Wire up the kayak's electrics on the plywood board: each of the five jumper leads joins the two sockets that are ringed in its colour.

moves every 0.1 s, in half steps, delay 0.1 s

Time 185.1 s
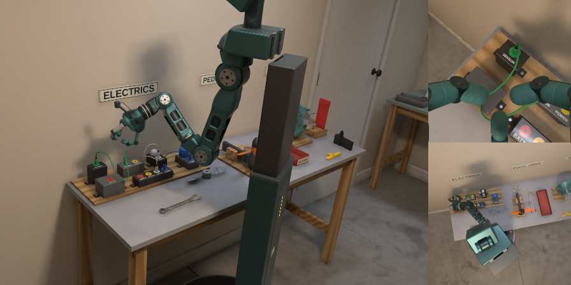C524 R426685651439579508551530581024t500479637i518510637m482510637e515689642

hold
hold
hold
hold
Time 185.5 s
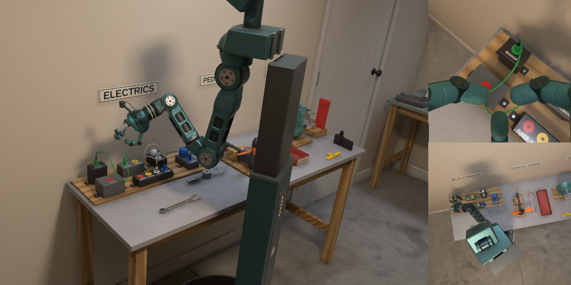C524 R427684650439579508551531580024t500479637i518510637m482510637e516689641

hold
B498500498
B491500489
B480500476
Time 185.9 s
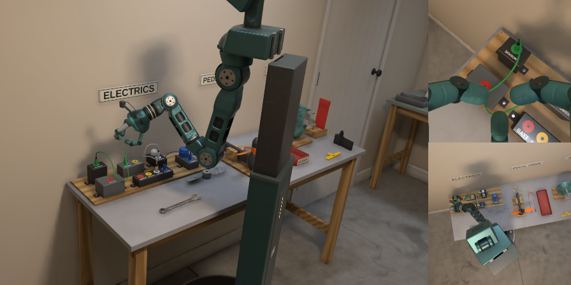C524 R427685650439579509551531580024t500479637i518510637m482510637e517689641

B468501464
R510496499 B458502453
R510496499 B449502443
B443503436
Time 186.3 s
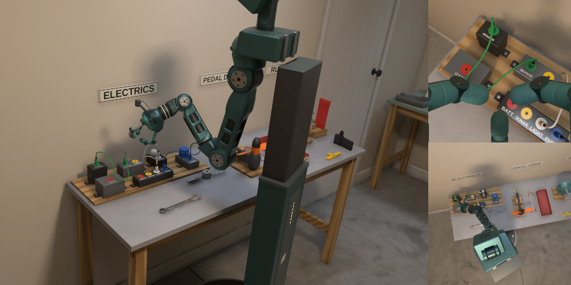C524 R444685659441579516561531573024t500479637i518510637m482510637e529689639

B439504429
B437504425
B436504426
B437504427
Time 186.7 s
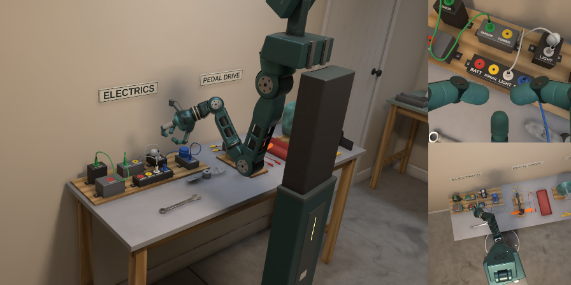C524 R477685667445579528575531559024t500479637i518510637m482510637e555689630

R500500500 B440504429
B446503437
R496502500 B453503445
B463502456
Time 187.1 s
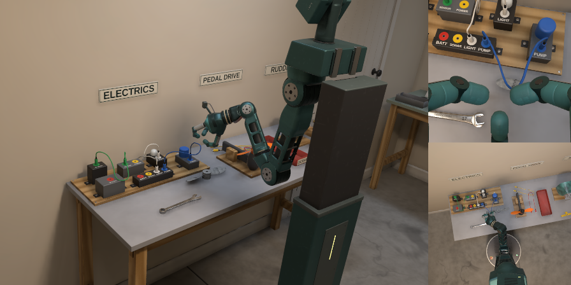C524 R512684668453578540586531540024t500479637i518510637m482510637e582689612

B473501469
R495502504 B484501483
R495502504 B495501491
R495502504 B502501490
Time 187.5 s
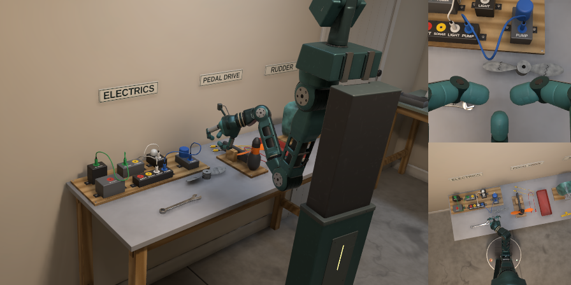C524 R522684667455578543588531535024t500479637i518510637m482510637e588689607

B506501479
B508500464
B511500452
R504500500 B513500443
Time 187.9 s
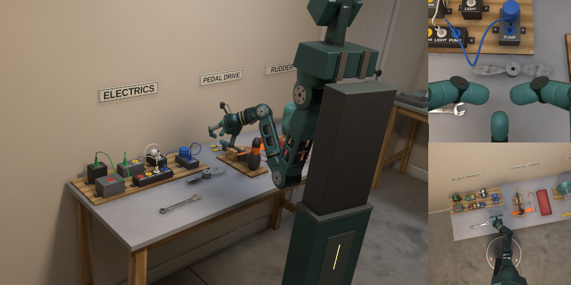C524 R526685675459579546591531529024t500479637i518510637m482510637e588689609

B515500435
B517499428
B519499422
R501500503 B520499419
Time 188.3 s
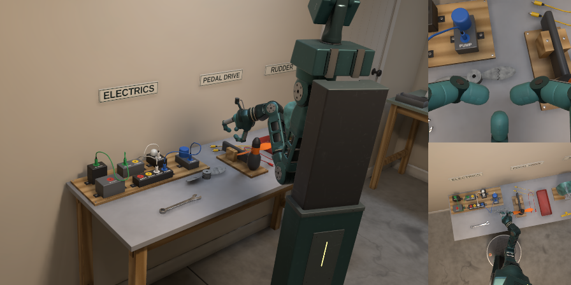C524 R543685694468579553594531511024t500479637i518510637m482510637e591689617

B520499417
B519499418
B519499421
B518499427
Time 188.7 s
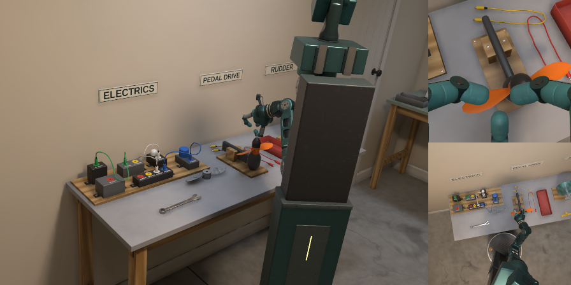C524 R571685715482579559594531487024t500479637i518510637m482510637e599689629

B516499433
B513499442
B511499453
B509500466
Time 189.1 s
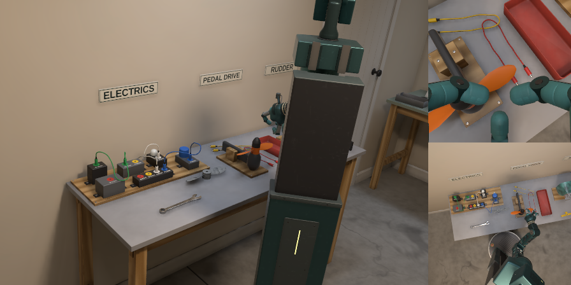C524 R590685724492579561591531472024t500479637i518510637m482510637e604689634

R497500498 B506500479
R497500498 B503500492
R497500498 B508500506
B520500520
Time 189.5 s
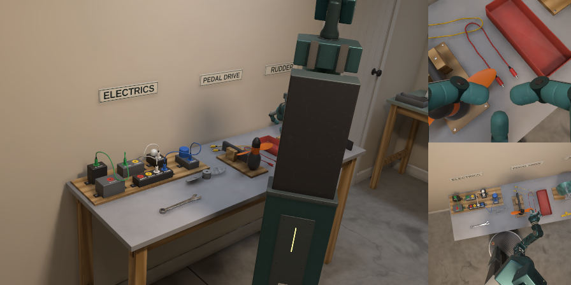C524 R597685726495579562589531467024t500479637i518510637m482510637e607689636

B534501532
R500504512 B547501540
B556502547
B560502552
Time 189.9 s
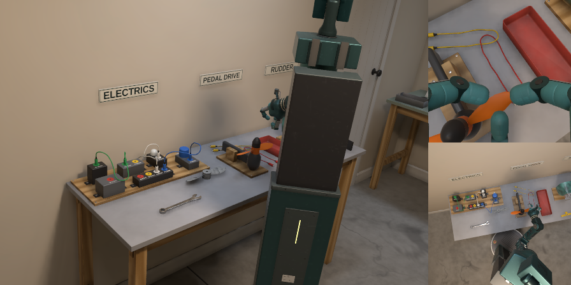C524 R584684743488578561593531479024t500479637i518510637m482510637e605689656

R497502501 B561503555
B558503552
B552502546
B541501536
